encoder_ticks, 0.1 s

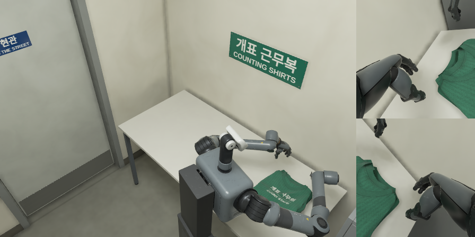R joints 53 47 -57 86 61 -51 17, 687 -136 161, -3 0 -100, 85 52 -2, 60, tips 17 8 124, 27 84 125, 6 85 125, -16 85 121. L joints 33 39 -37 100 30 -71 36, 641 153 168, -1 0 -100, -98 19 1, 60, tips 17 -8 124, 27 -85 125, 6 -85 124, -16 -85 121. Torso joints 732. Base. Camera -532 -728 1668, 33 68 -65, 89 -46 -4
2652,2582,1398,3021,2738,1464,2240,60,17,8,124,27,84,125,6,85,125,-16,85,121,2423,2486,1627,3187,2389,1245,2460,60,17,-8,124,27,-85,125,6,-85,124,-16,-85,121,732,0,0,2048

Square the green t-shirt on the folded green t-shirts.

2652,2582,1398,3022,2738,1464,2240,60,17,8,124,27,85,125,6,85,125,-17,86,121,2416,2491,1629,3195,2389,1249,2456,60,17,-8,124,27,-85,125,6,-85,124,-16,-85,121,732,0,0,2048
